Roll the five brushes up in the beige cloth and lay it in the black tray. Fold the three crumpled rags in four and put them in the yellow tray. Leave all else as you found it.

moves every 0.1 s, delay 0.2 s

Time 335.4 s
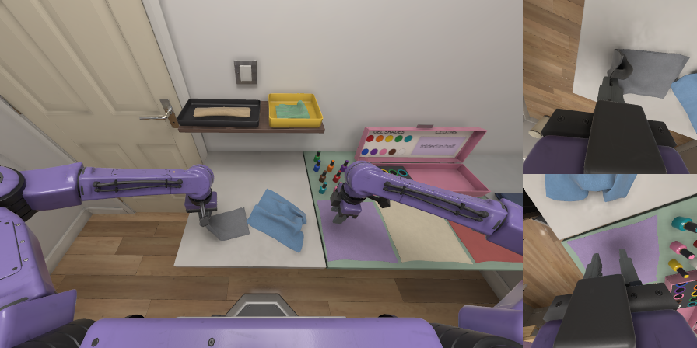C550 R568644320500600500513500599034e629574266 L450650322484599497597517516004e390562286 E500550

R503499499
hold
hold
hold
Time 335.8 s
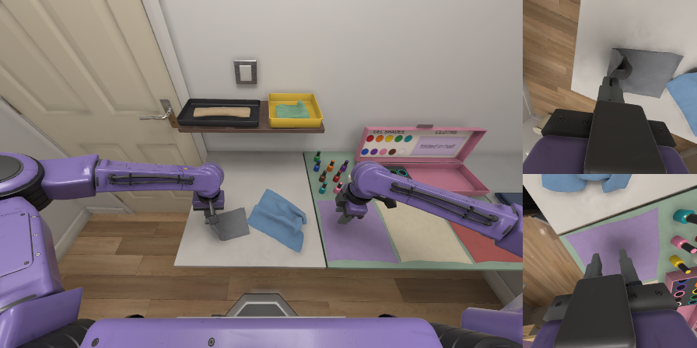C550 R571643320500600500513500599034e631574262 L453649322480598496597521516004e396559290 E500550

L505500499500500503500
L509501499499499506500
L516502500498498511500
L520504500497497514500e546496525
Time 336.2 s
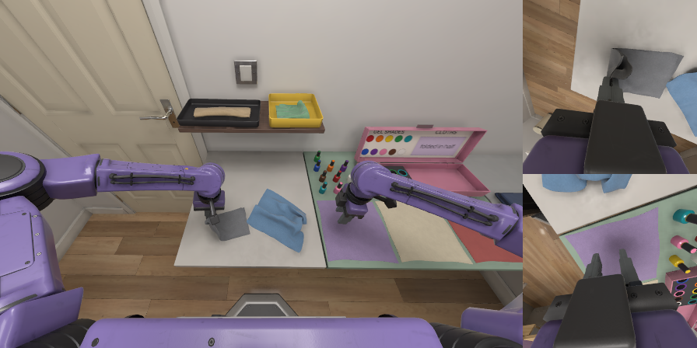C550 R571643320500600500513500599034e631574262 L454649322478598496596522516004e397559291 E500550

L523506501497496516500e555498526
L524507500497496517500e558501523
L523508501497496517500e562504520
L523508501497497517500e562508516
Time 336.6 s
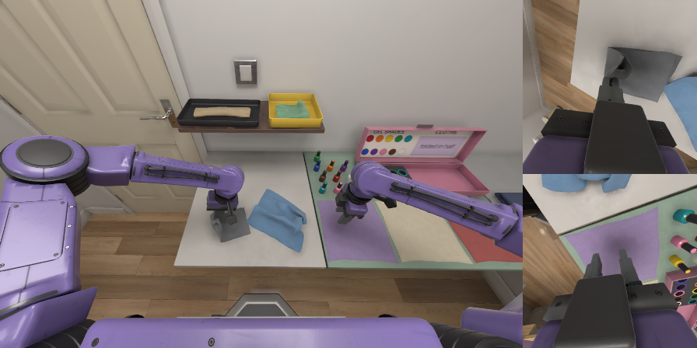C550 R571643320500600500513500599034e631574262 L460651322463593492591538519004e411557299 E500550

L522510502497498518500e562512512
Re501503500 L521512503497498518500
L520514504496498517500
L518514505496498516500
